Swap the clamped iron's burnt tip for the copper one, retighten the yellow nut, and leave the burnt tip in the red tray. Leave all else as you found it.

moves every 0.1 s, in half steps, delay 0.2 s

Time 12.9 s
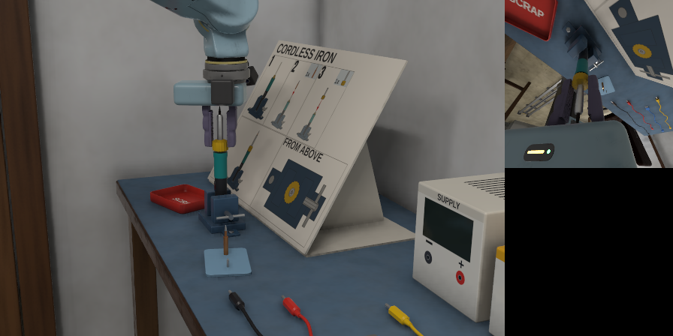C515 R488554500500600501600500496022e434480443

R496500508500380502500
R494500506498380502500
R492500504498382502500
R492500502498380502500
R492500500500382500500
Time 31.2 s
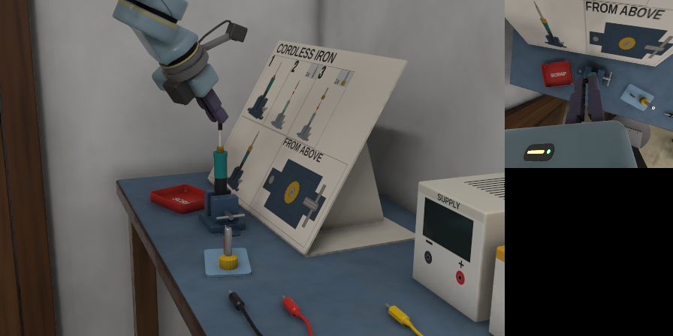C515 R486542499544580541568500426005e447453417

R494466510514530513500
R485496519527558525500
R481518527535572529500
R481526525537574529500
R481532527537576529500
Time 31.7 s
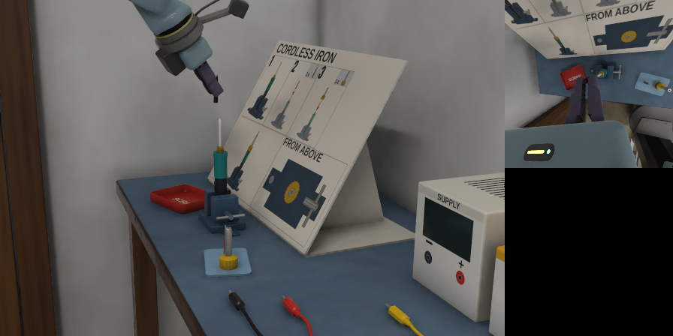C515 R484534502545580539543519412005e445450414

R483534527539578530500
R483536527541578530500
R481536529543582530500
R481536531543582530500
R483536529545584528500
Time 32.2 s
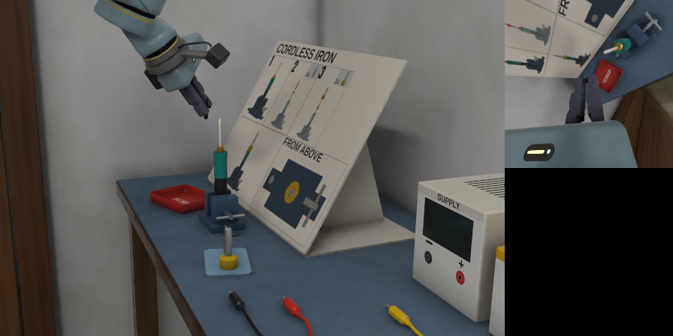C515 R479544510549580534459555427005e435459428

R483538529549588528500
R483538531549586526500
R485536529549584526500
R485536529551586526500
R485538529551586524500
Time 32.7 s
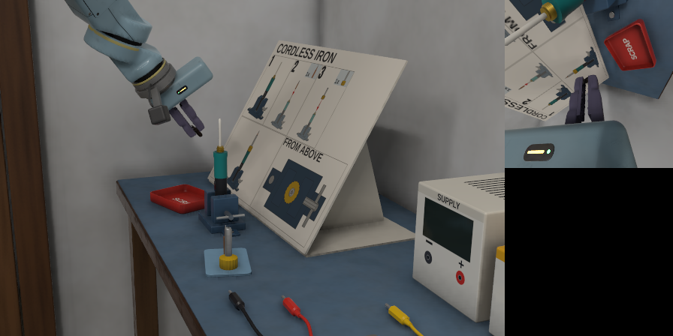C515 R475553518553580530417555499005e427467437

R485542529551586524500
R485550527551584522500
R487562524551582520500
R489570520541566516500
R494562510524536509500
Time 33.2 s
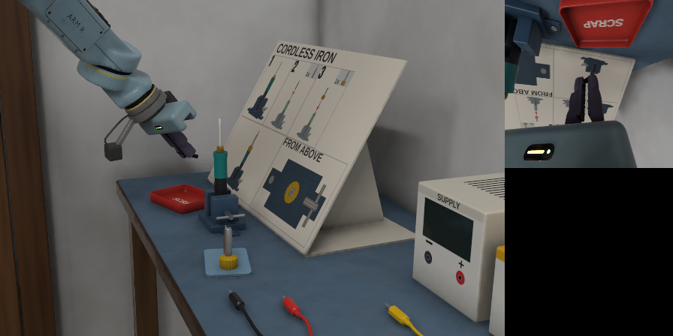C515 R470565525556579524442517580005e417482447

R498544504510514502500
R500520500
hold
R500498498500500502500
R500500500
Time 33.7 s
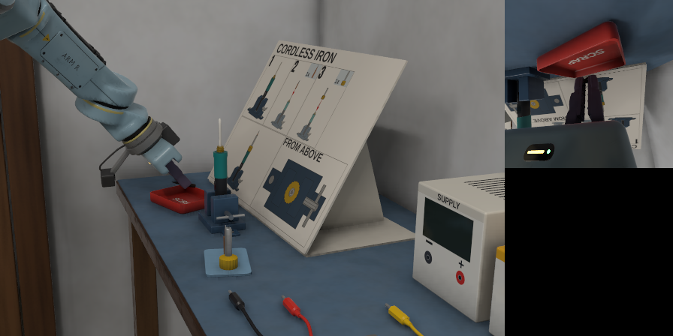C515 R469577528558578523463500593005e412495452

hold
R500508500
R500522500
R500530500
R500526500
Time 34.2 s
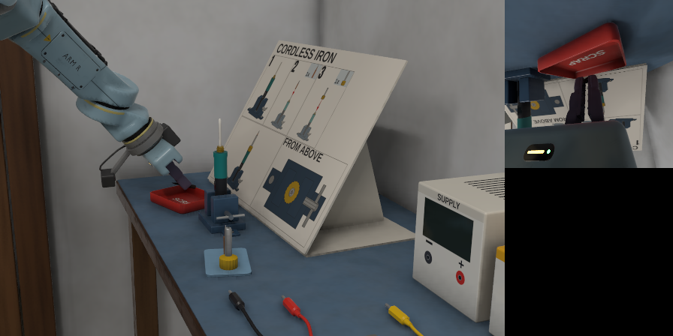C515 R469578527557579523463500593005e413495452

R500516502
hold
R502502500500502500500
hold
hold
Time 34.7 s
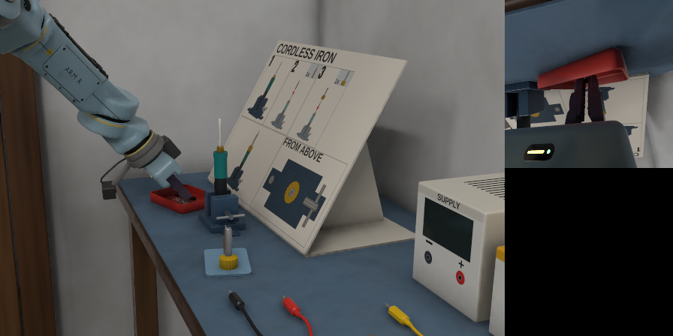C515 R469583528557579523463500593005e413499453

R500500498500500500510
hold
R500500500
hold
R500492500
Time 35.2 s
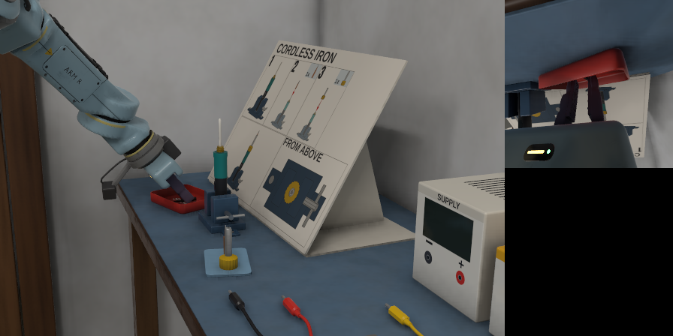C515 R469583527557579523463500593016e413499453

R500474500
R498454492500502500500
R497438476500506502500
R494438450500512504500
R491456424500518504500
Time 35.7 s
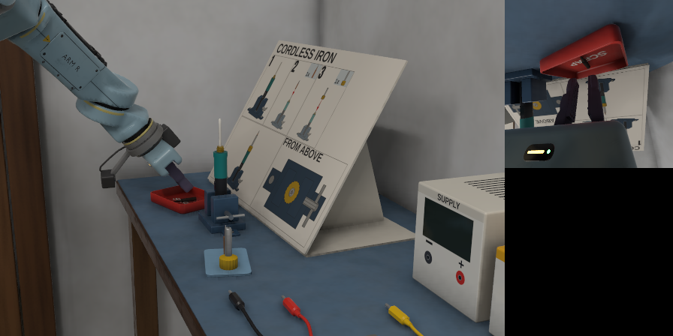C515 R469576526557579522465500594016e412495452

R490474406500522506500
R496484398500526506500
R506490394498528506500
R518494397498528504500
R532492399498528504500
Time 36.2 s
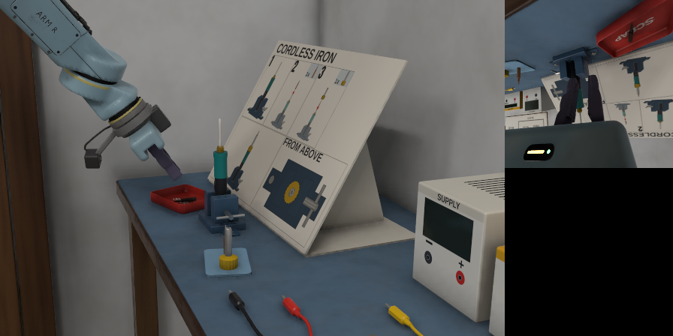C515 R468567503556582511483498599016e406476444

R546492404498526504500
R558494410498526502500
R561498416498526500500
R553506430498522500500
R536518451500516500500
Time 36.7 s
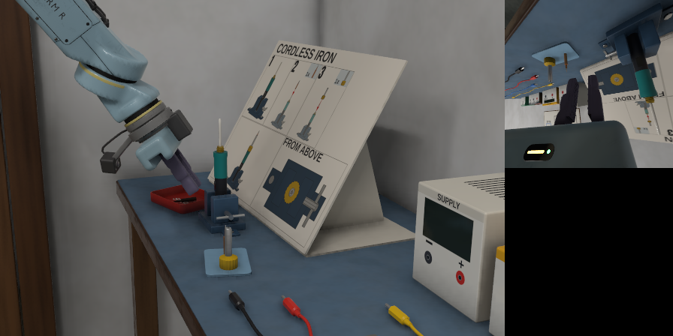C515 R479565477555583497508499600016e408467438

R519522475500508500500
R506512490
R502502498
hold
hold
